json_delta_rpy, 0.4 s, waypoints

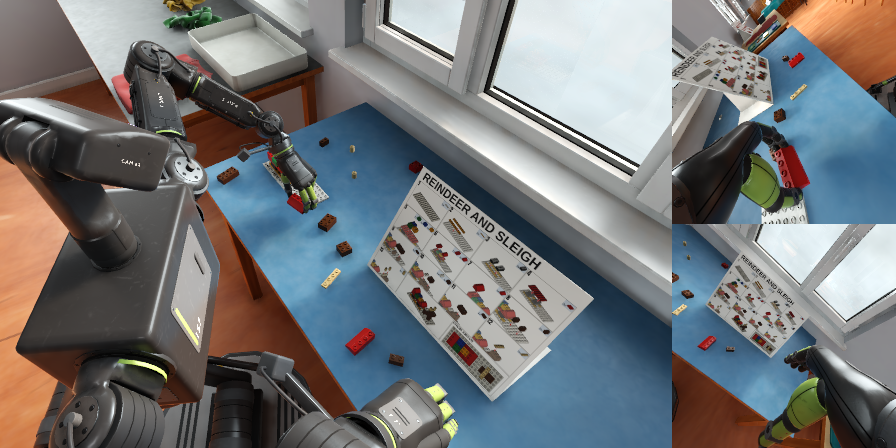R 380 -243 337, 0 0 -100, 83 56 0, 96, tips 15 -12 123, 21 106 124, 4 106 125, -13 107 122, -28 104 102. L 256 421 72, 1 1 -100, -66 76 0, 57, tips 15 -10 124, 23 -82 125, 6 -82 125, -10 -42 56, -22 -42 51. Base. Camera 316 -372 875, 3 66 -75, 100 -8 -2

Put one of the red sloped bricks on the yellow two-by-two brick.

{"right": {"position": {"x": -0.2, "y": 0.0, "z": 0.1}}, "left": {"position": {"x": -5.7, "y": 49.5, "z": 2.9}, "rotation": {"roll": -0.1, "pitch": -0.2, "yaw": 27.5}, "grip": 0.44, "thumb": {"thumb_x": 2.1, "thumb_y": -35.7, "thumb_z": -8.0}, "index": {"index_x": -1.4, "index_y": 18.4, "index_z": -2.9}, "middle": {"middle_x": -0.7, "middle_y": 18.4, "middle_z": -5.1}, "ring": {"ring_x": -0.5, "ring_y": 0.5, "ring_z": 0.7}, "little": {"little_x": 0.5, "little_y": 0.4, "little_z": 0.3}}, "base": {"forward": -0.1, "left": 0.2, "turn_left": 0.0}}
